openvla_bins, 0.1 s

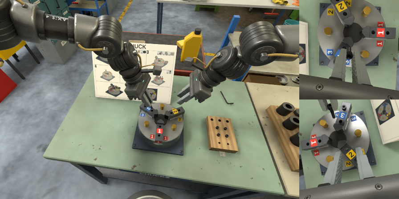R 120 -6 565, -51 47 72, 16 -77 62, 25. L -4 10 580, 37 66 65, -32 75 -58, 12. Base. Camera 646, 0 -62 -78

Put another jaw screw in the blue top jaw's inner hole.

143 130 130 125 142 127 58 129 130 129 133 125 142 0 128 128 128
